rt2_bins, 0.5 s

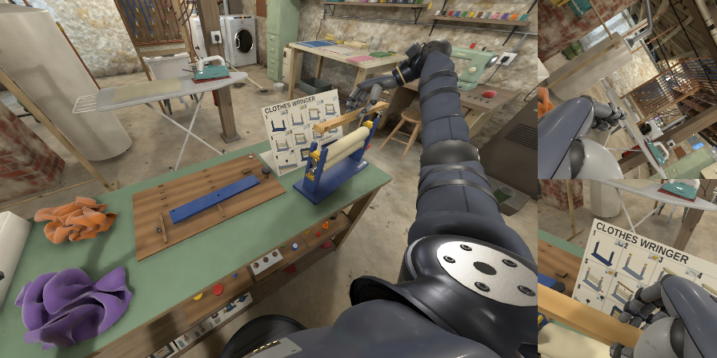R 527 -558 301, -10 44 -89, 98 22 0, 22, tips 15 29 124, 20 66 125, 4 65 125, -12 65 122, -28 63 110. L 414 340 291, 67 -72 17, -73 -68 -3, 96, tips 15 12 123, 21 -106 124, 4 -106 125, -13 -107 122, -28 -104 102. Base. Head -26 46. Camera 123 -35 582, 63 -30 -72, -43 -90 0

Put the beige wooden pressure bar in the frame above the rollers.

0 126 130 120 123 124 141 237 127 128 128 128 128 128 128 128 128 128 128 128 128 128 128 128 128 128 128 128 128 0 128 128 128 128 128 128 128 128 128 128 128 128 128 128 128 128 128 128 128 128
